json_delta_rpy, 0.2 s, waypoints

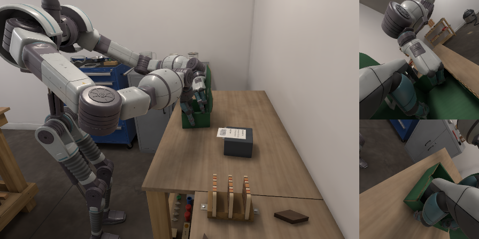R 640 -101 35, 29 -31 -91, -1 95 -33, 0, tips 23 43 152, 24 71 154, 9 56 78. L 698 -50 82, 18 -32 -93, 5 95 -32, 51, tips 22 -9 153, 22 -107 155, 9 -54 93. Base. Camera 585 -1105 559, -1 89 -45, 100 -2 -6

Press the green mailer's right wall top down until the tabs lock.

{"right": {"position": {"x": 3.9, "y": -0.6, "z": 27.6}, "rotation": {"roll": 0.5, "pitch": -0.2, "yaw": -0.3}, "grip": 0.02, "thumb": {"thumb_x": 0.2, "thumb_y": -2.2, "thumb_z": 0.2}, "index": {"index_x": -0.5, "index_y": 3.2, "index_z": 0.0}, "middle": {"middle_x": 0.0, "middle_y": 0.2, "middle_z": -0.6}}, "left": {"position": {"x": -20.3, "y": 66.3, "z": 50.5}, "rotation": {"roll": 4.3, "pitch": 0.2, "yaw": -0.3}, "grip": 0.39, "thumb": {"thumb_x": -0.3, "thumb_y": -0.3, "thumb_z": 0.0}, "index": {"index_x": 1.6, "index_y": 10.7, "index_z": -0.2}, "middle": {"middle_x": 0.0, "middle_y": 0.0, "middle_z": 0.1}}, "base": {"forward": 0.1, "left": 0.1, "turn_left": 0.0}}
